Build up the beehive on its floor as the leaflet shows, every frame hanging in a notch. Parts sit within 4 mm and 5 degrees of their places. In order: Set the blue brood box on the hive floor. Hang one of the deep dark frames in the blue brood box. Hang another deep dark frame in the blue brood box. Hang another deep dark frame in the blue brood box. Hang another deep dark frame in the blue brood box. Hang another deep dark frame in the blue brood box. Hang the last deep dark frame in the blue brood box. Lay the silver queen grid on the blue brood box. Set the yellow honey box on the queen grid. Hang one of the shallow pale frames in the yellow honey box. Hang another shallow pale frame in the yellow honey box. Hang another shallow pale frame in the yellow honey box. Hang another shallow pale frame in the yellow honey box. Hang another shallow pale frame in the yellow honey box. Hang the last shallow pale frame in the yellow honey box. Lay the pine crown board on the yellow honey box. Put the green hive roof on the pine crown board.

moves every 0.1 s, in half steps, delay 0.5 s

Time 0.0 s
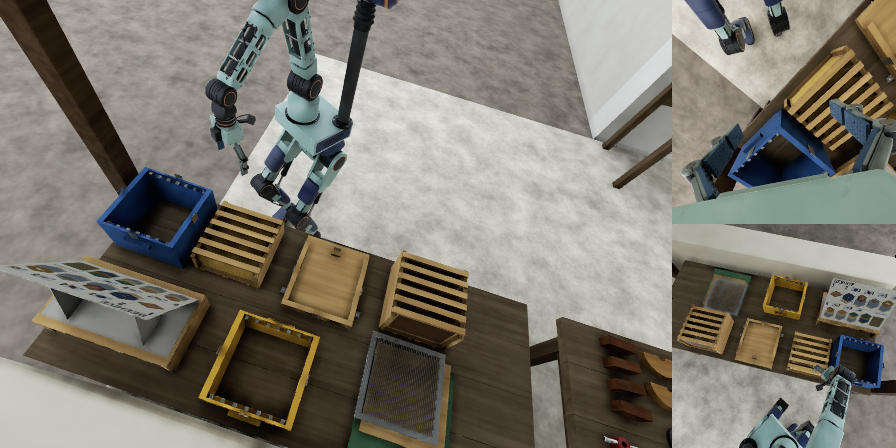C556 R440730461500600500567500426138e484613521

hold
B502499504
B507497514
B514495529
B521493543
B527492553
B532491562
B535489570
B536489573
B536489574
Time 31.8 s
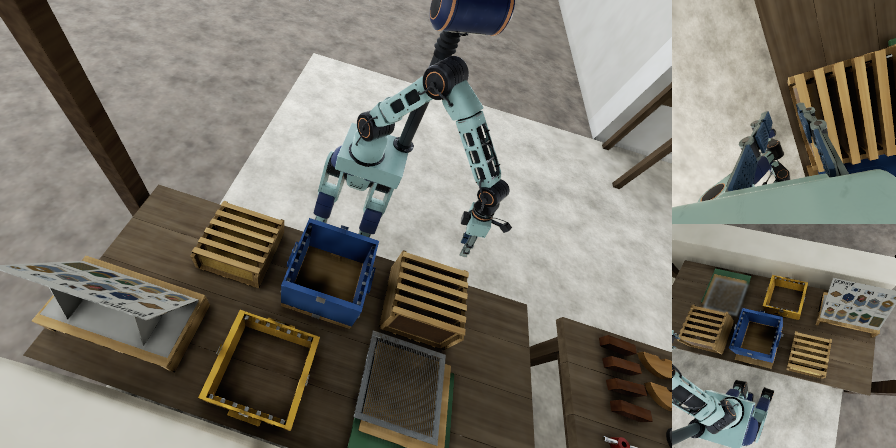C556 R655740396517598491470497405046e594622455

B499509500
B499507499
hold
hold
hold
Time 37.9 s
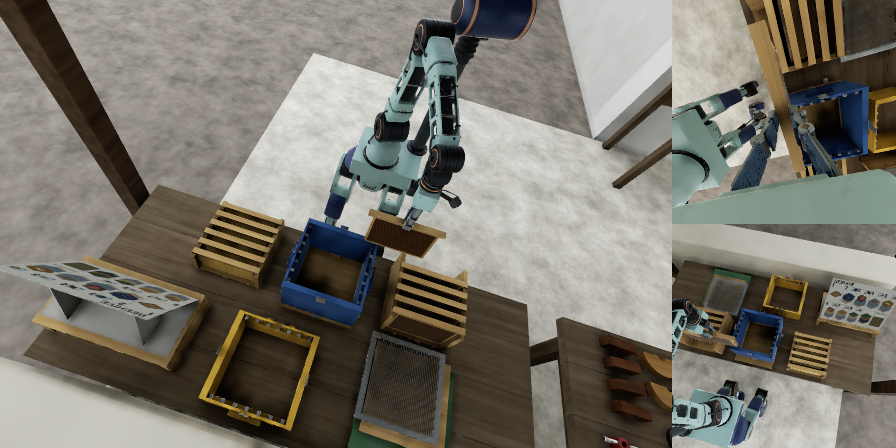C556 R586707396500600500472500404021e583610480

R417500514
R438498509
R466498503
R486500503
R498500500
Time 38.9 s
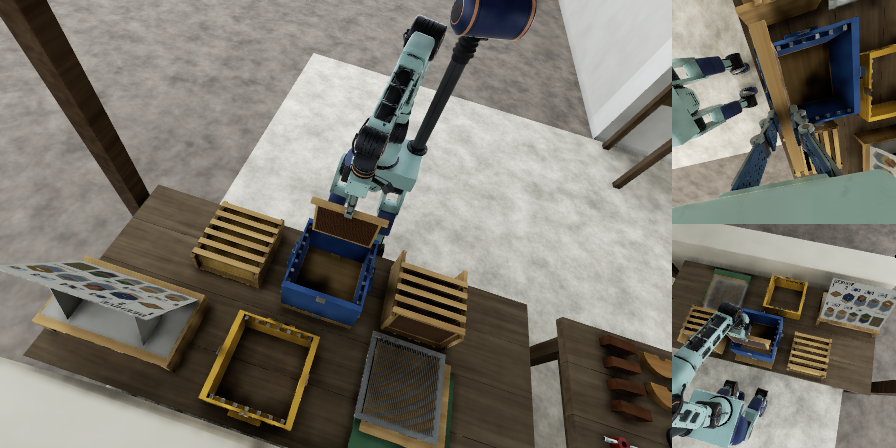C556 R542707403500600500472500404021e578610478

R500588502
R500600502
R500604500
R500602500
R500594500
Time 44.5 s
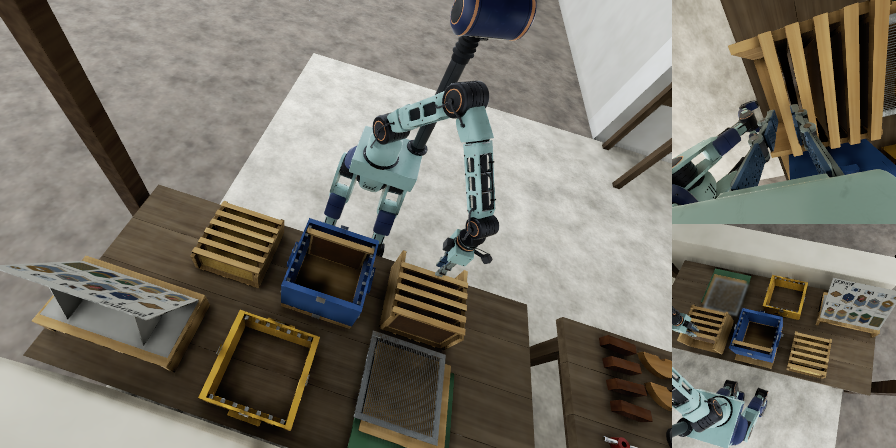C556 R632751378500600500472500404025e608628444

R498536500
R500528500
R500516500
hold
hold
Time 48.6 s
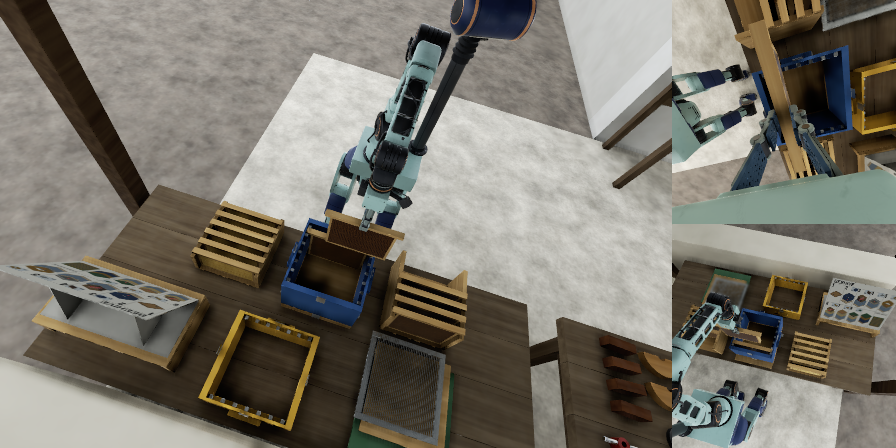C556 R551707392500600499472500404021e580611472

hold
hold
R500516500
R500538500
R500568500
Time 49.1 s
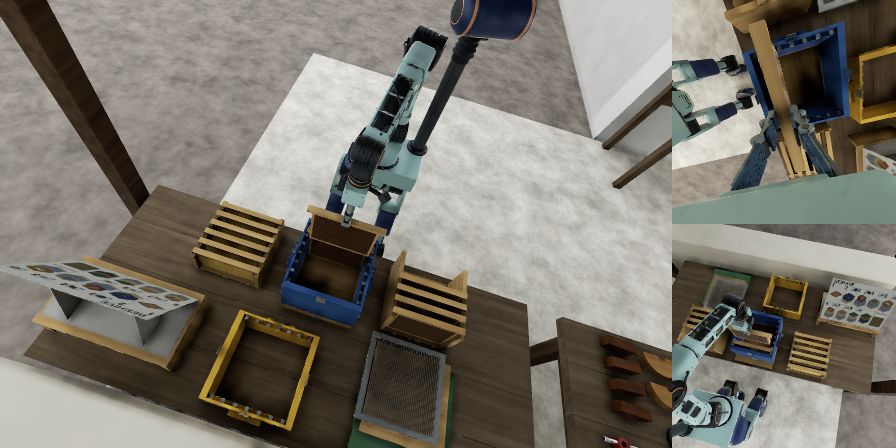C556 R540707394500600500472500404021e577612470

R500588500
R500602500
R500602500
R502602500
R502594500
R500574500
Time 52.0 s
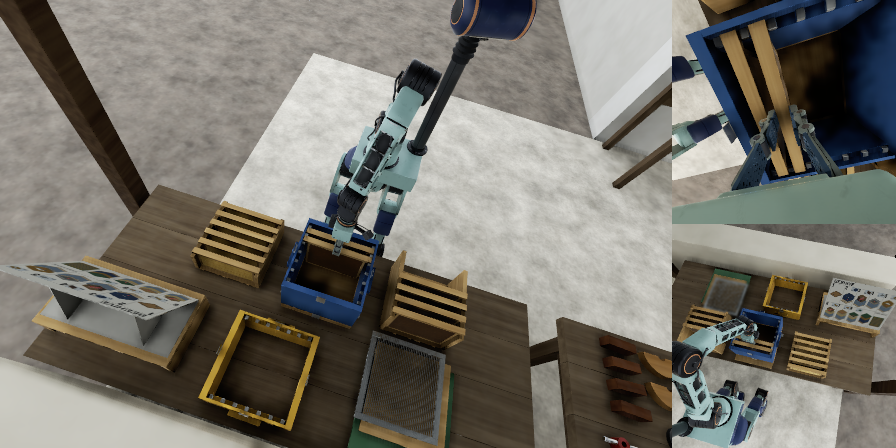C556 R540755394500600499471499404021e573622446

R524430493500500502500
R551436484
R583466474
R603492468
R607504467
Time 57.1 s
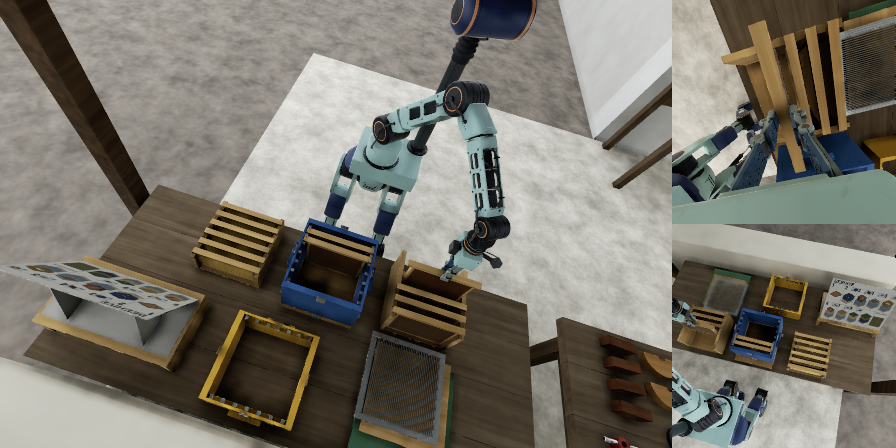C556 R628734367500600499471499404021e608628444

R399468520
R395480521
R395490521
R393496521
R393500523
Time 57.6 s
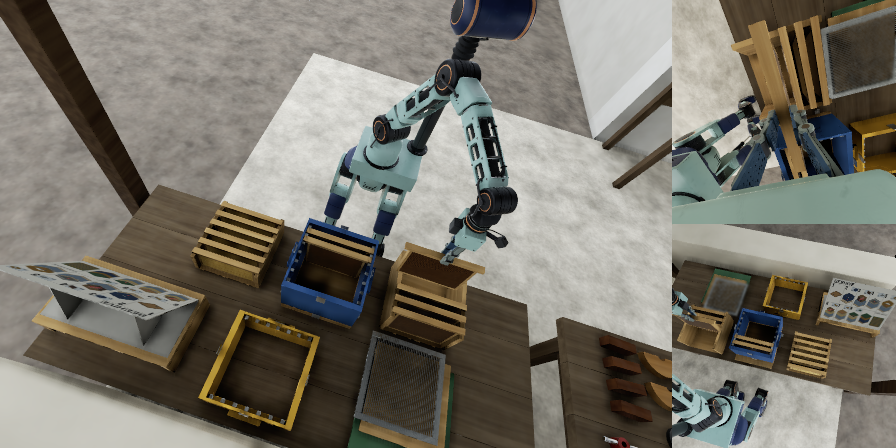C556 R615710370501600499471499404021e600620453

R393500523500500502500
R393500523
R393500521
R393498521
R395498521
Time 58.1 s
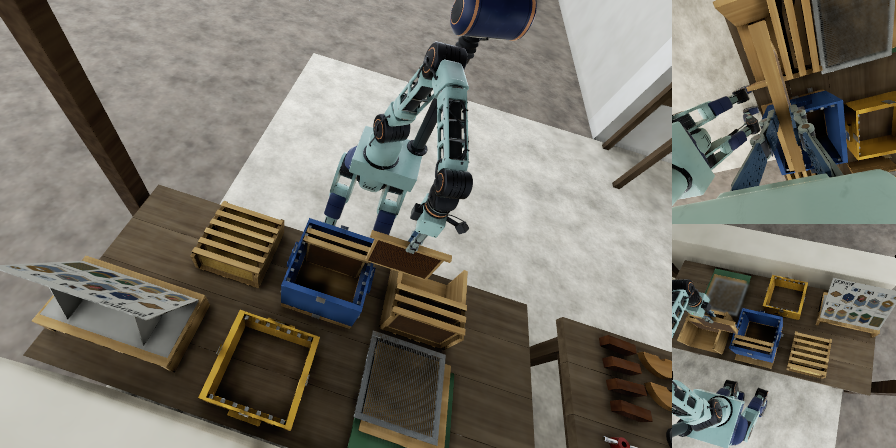C556 R586707375501600499471499404021e590615461

R397498520
R409500518
R429500515
R452500510
R476498505
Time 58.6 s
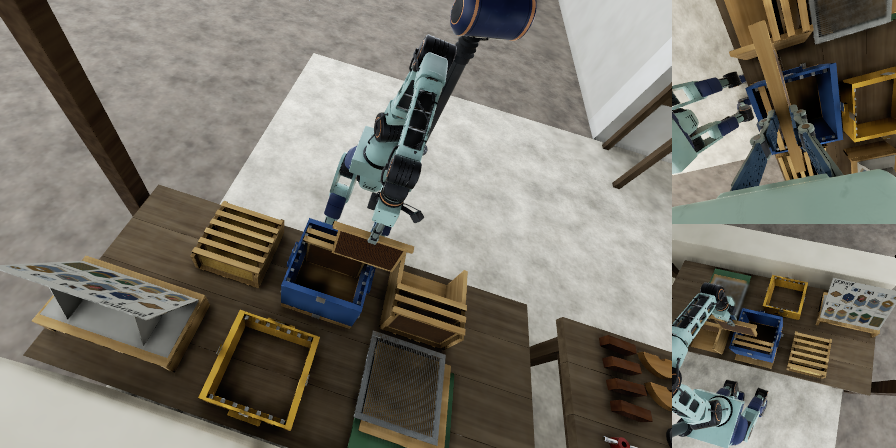C556 R557707381500600499472499404021e583614463

hold
hold
hold
hold
R500518500
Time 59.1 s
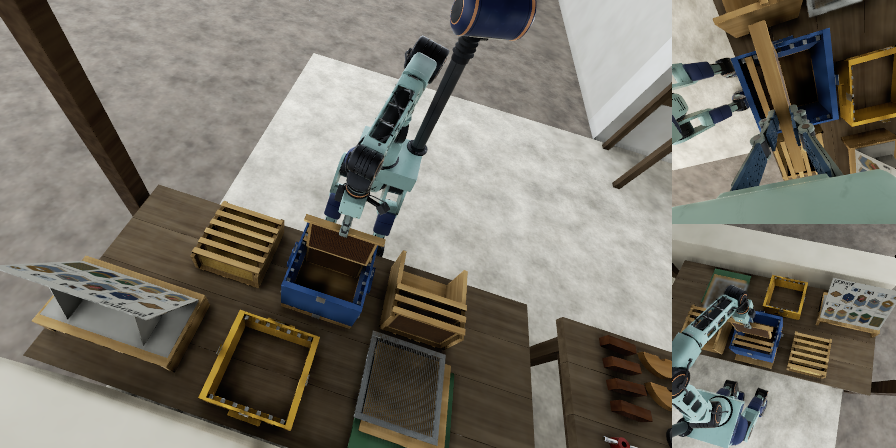C556 R537707385500600499471499404021e578615461

R500540500
R500566498
R502588498
R500602500
R500606500
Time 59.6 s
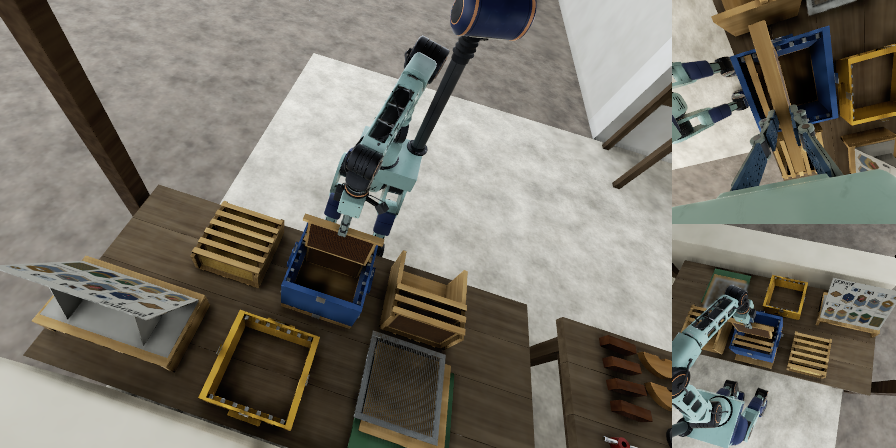C556 R537707385500600499472499404021e578615461

R500602500
R500596500
R500572500
R500548502
R500522500
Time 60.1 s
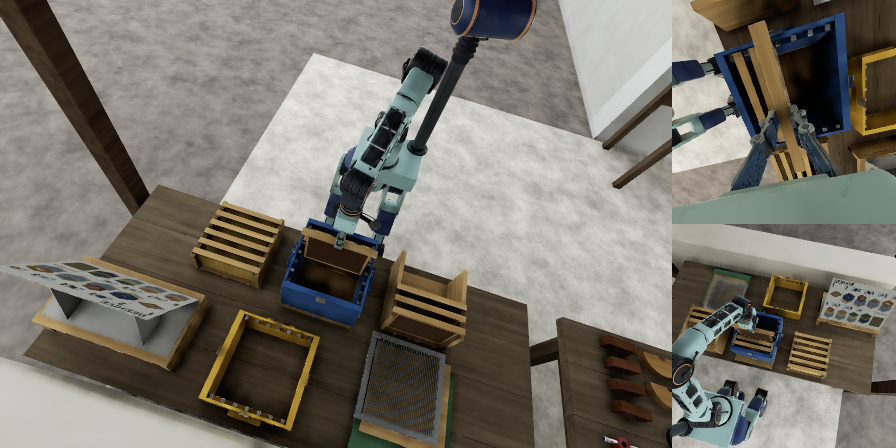C556 R537729385500600499472499404021e577618454

hold
hold
hold
hold
R500506500502502500500
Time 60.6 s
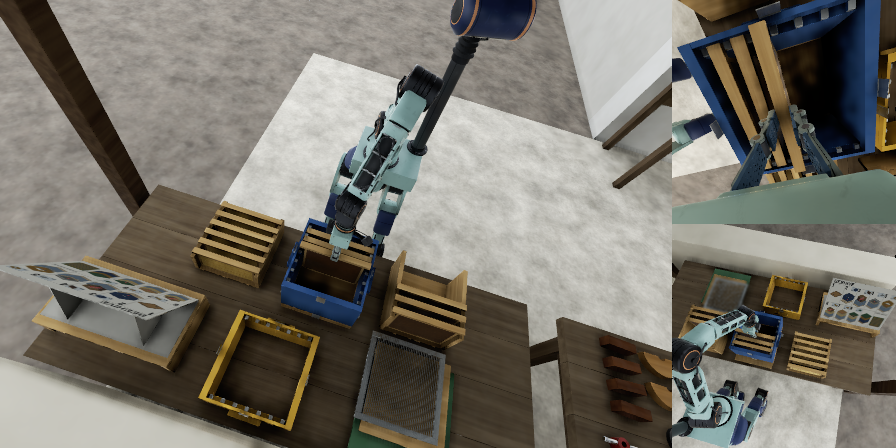C556 R537750385500600499472499404021e575624443

R500512500
R500516500
R500516502
R500514502
R500512500
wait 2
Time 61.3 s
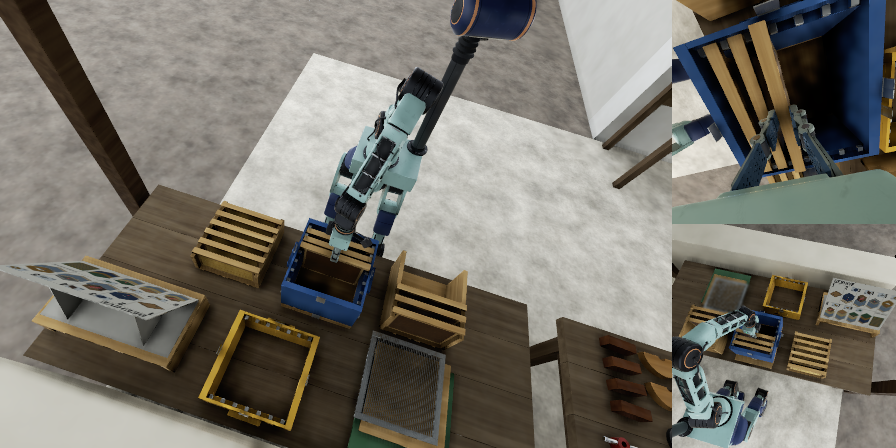C556 R537751385500600500471500404021e575625441

hold
hold
R500500500500500500510
R500500500500500500504
hold
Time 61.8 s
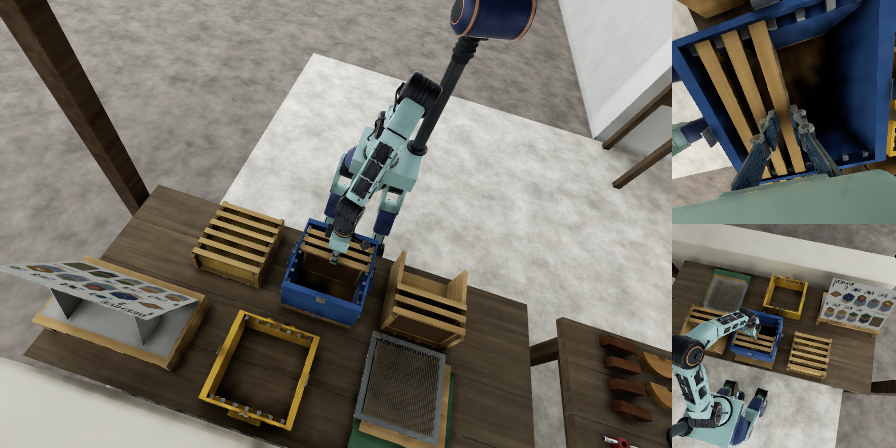C556 R537755385500600500471500404021e574627440

hold
R500492500
R500474500
R508452498
R524432493
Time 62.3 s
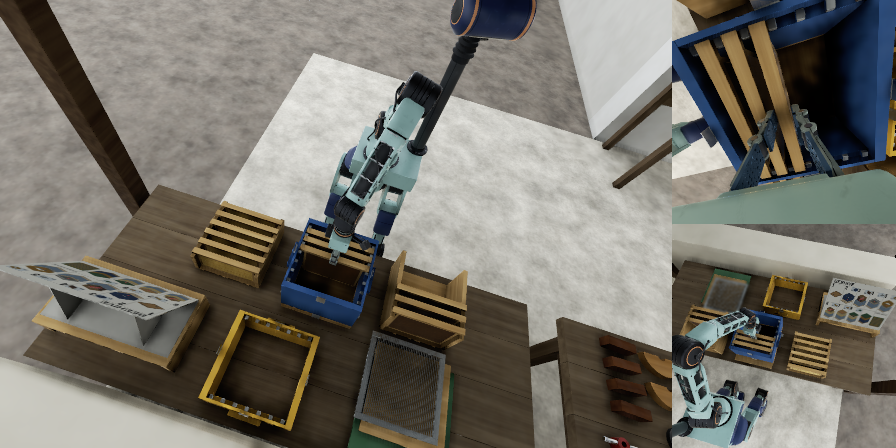C556 R537755385500600500471500404025e574627440

R547436484
R577464475
R599492466
R609504463
R609508465
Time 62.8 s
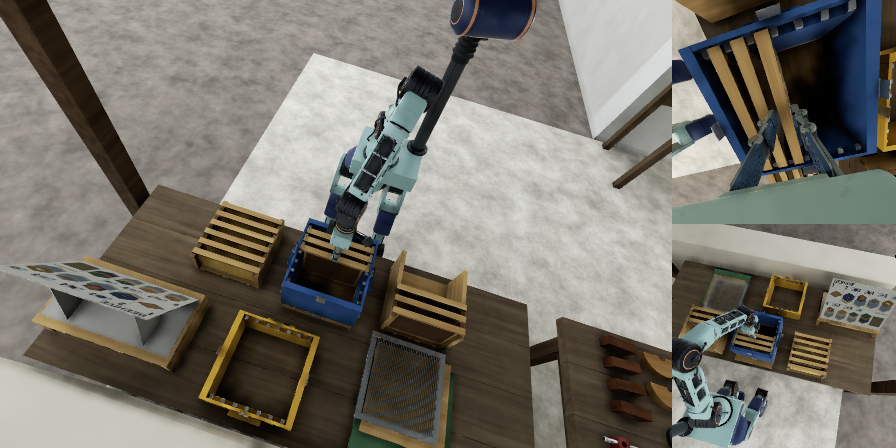C556 R538747385500600500471500404025e575624443

R605510467
R605510465
R607512463
R605514465498498500500e547520480
R603516466e549524480
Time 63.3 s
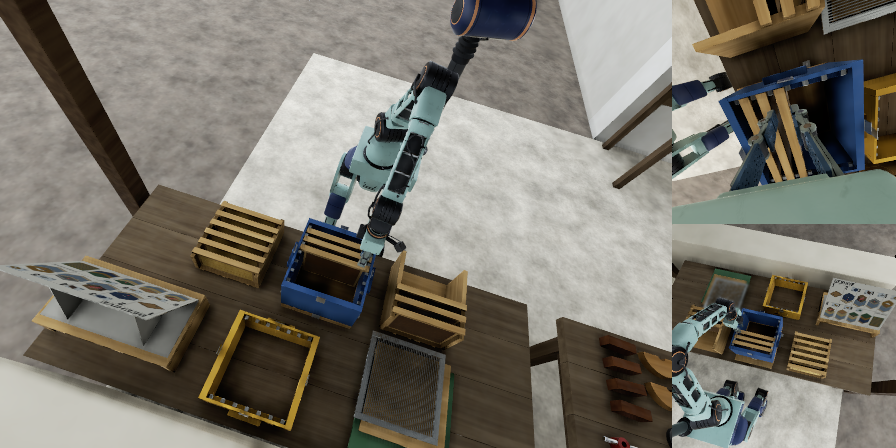C556 R562741377500600500471500404025e584622446

R605518465
R605520465500500498500
R603520468
R599518468
R585516472
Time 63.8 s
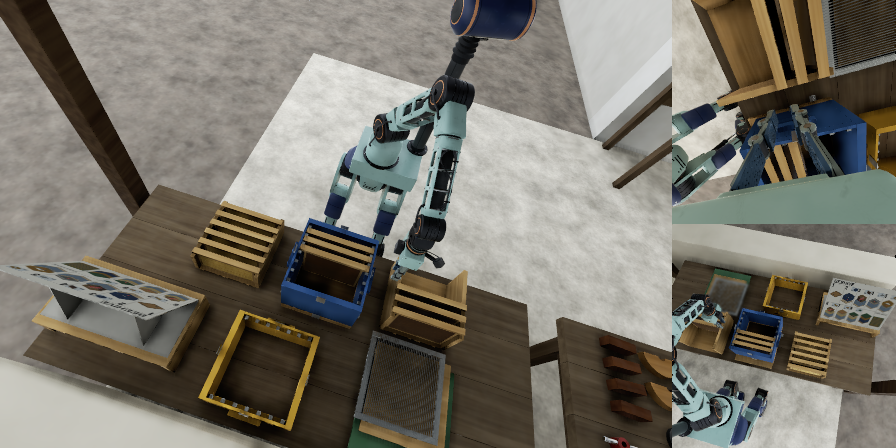C556 R591744368499600500472500404025e596626442

R561512479
R538508488
R516502495
R504500498
hold
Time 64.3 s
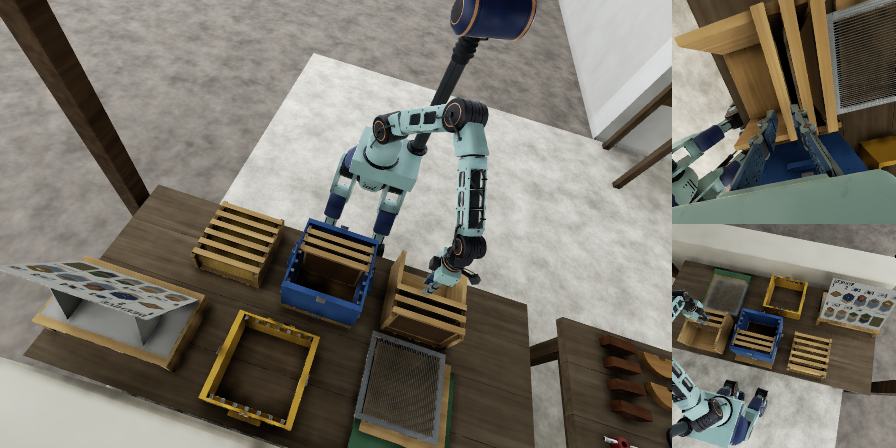C556 R619749359500600500472500404025e609635435

hold
R498514500500500500508
R498528500
R500538500
R500540500
R500536500498500500500
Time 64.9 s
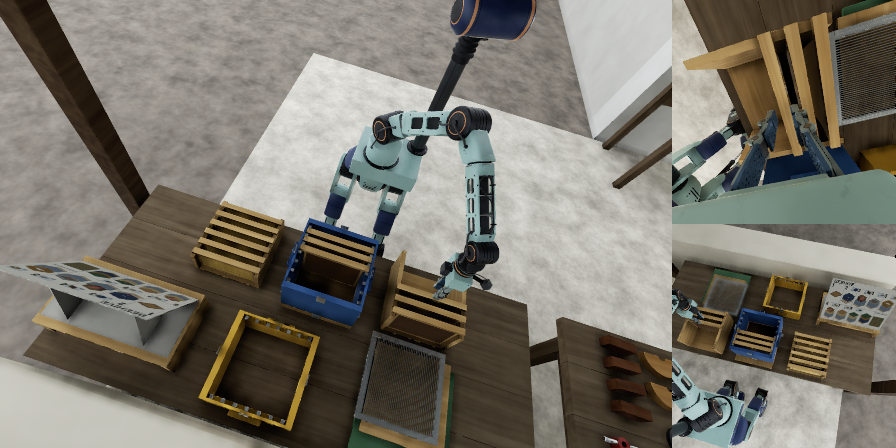C556 R626751356500600500472500404025e613639433

R500528500
R500514502
R500504500
hold
hold
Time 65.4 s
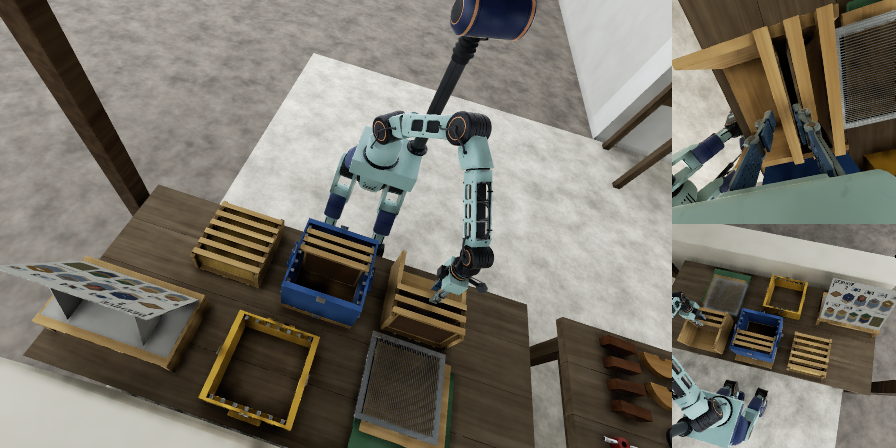C556 R625758356500600500471500404033e614642431

R500500500500500500467
hold
hold
hold
hold
hold
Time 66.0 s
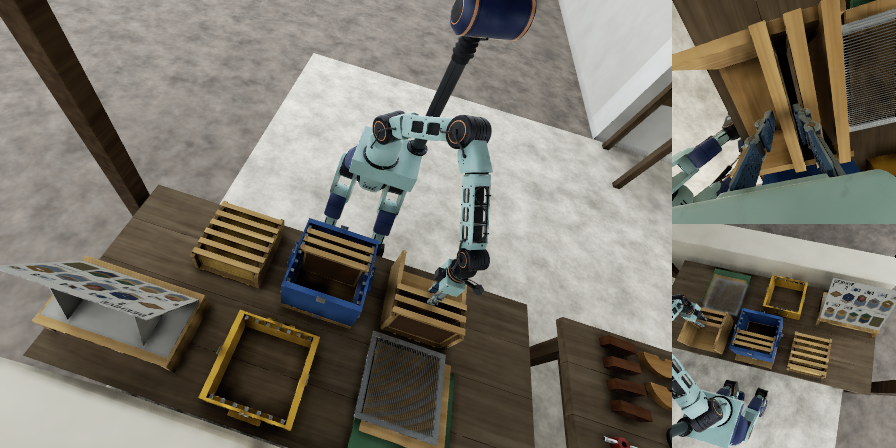C556 R626762356500600499471499404033e615644430

R500498500
R500482500
R500462500
R500432500
R500410500
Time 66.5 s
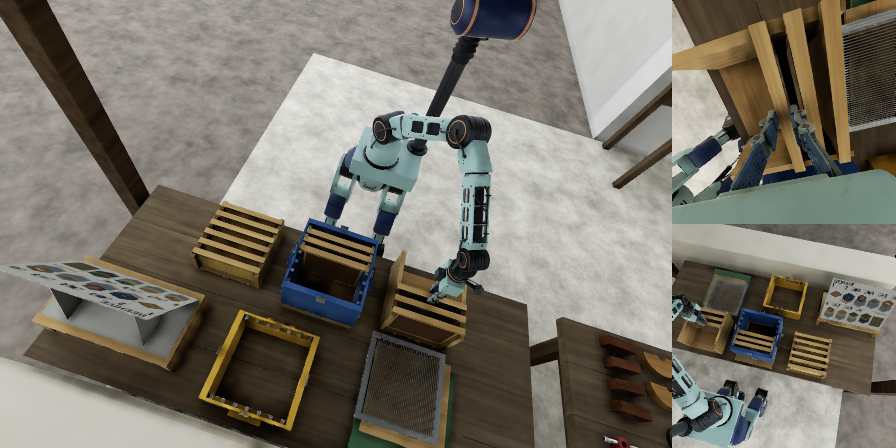C556 R626762356500600499471499404021e615644430

R500396500
R500392500
R496392500
R490392502
R470402507
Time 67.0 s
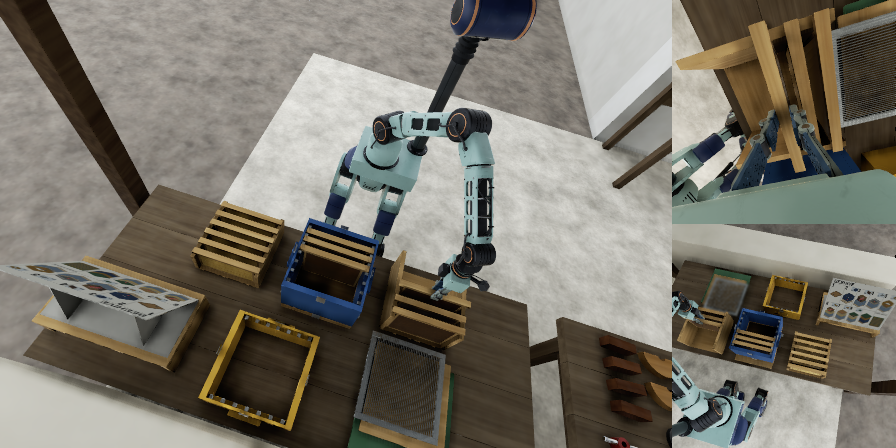C556 R625751356500600499472499404021e614640432

R448412510
R423430515
R411450520
R401468522
R395480525
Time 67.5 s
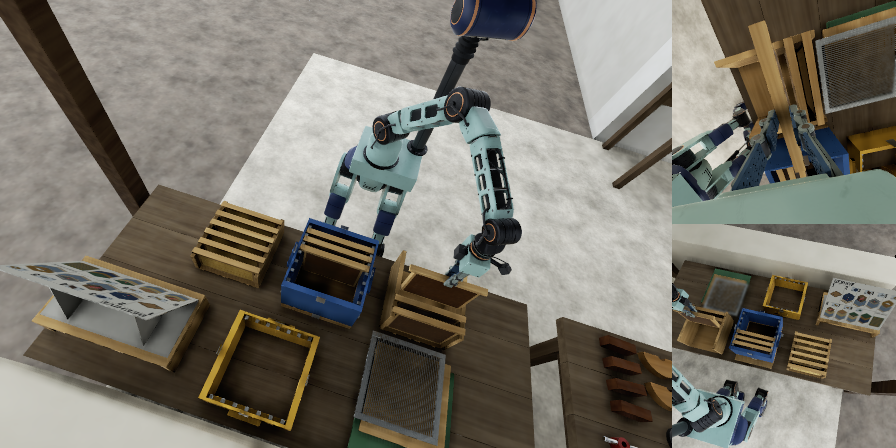C556 R624722357500600499472499404021e609631441

R395490525
R395496523
R395500523
R395500523
R395500525
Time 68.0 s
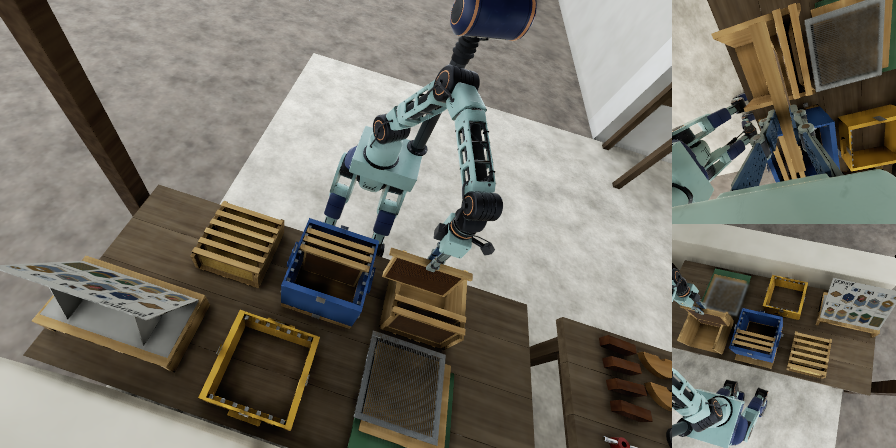C556 R601707362500600499471499404021e599622448

R395498523
R393498523
R395500523
R399500522
R407500522
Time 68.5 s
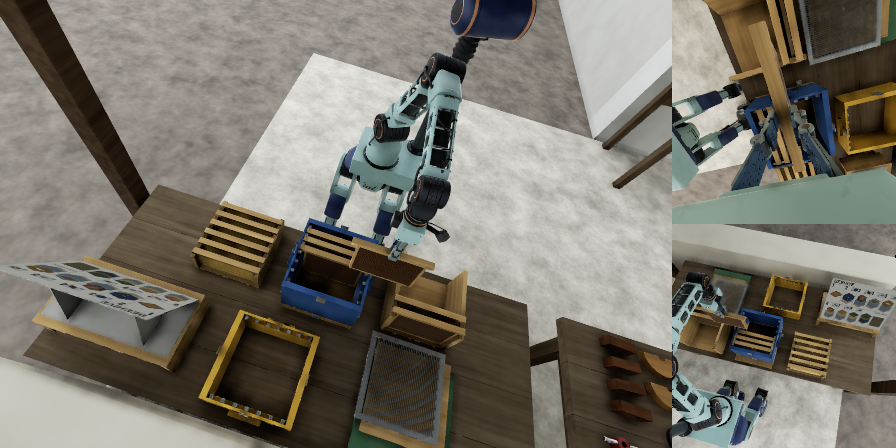C556 R572707368500600499472499404021e589618453

R429498517
R454498510
R478498505
hold
hold
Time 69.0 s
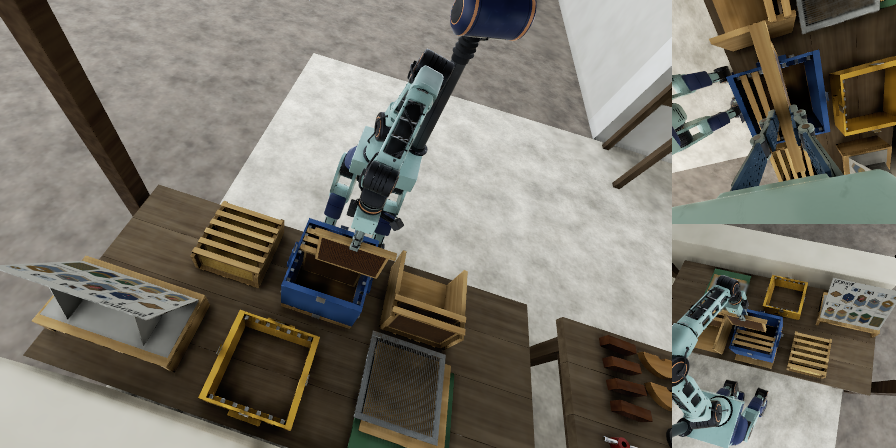C556 R543707374500600499472499404021e581618453

hold
hold
R500518498
R500540498
R502568500502500498500
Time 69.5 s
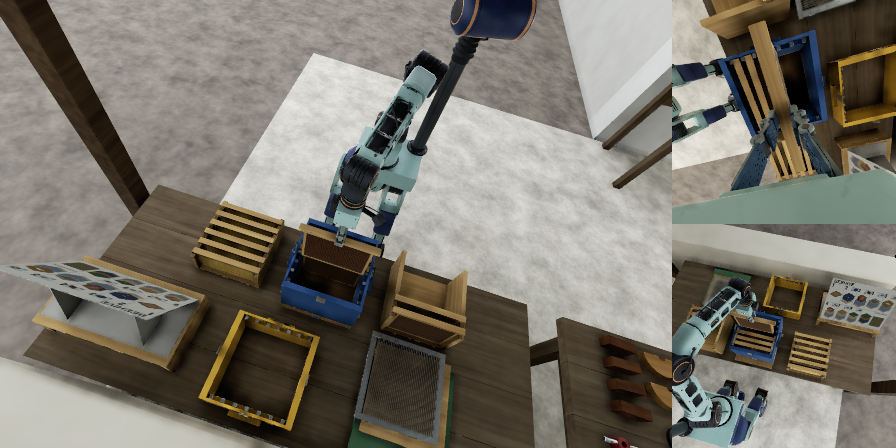C556 R535707377500600499471499404021e577619452

R502586500
R500602500
R500606500
R500604500
R500596500
